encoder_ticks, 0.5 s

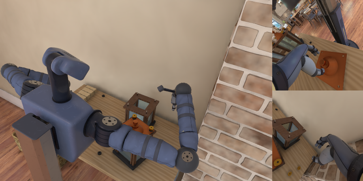R joints 79 85 -58 115 91 -70 12, 477 -365 1205, 5 2 -100, 94 33 6, 38, tips 15 21 124, 24 73 126, 6 74 126, -10 40 66, -21 39 59. L joints 64 76 -93 126 110 -60 -83, 277 222 942, -3 -5 -100, 47 88 -6, 60, tips 15 -9 124, 23 -84 125, 7 -84 125, -10 -40 66, -21 -39 59. Torso joints 781. Base. Camera -450 -606 1994, 71 36 -61, 51 -86 7
2952,3019,1392,3359,3084,1246,2182,38,15,21,124,24,73,126,6,74,126,-10,40,66,-21,39,59,2772,2914,994,3480,3303,1368,1104,60,15,-9,124,23,-84,125,7,-84,125,-10,-40,66,-21,-39,59,781,0,0,2048

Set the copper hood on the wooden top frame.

2952,3018,1392,3359,3084,1246,2182,38,15,21,124,24,73,126,6,74,126,-10,41,65,-21,39,58,2764,2908,991,3472,3294,1375,1102,49,15,-15,124,23,-79,125,7,-79,125,-10,-40,66,-21,-39,59,781,0,0,2048
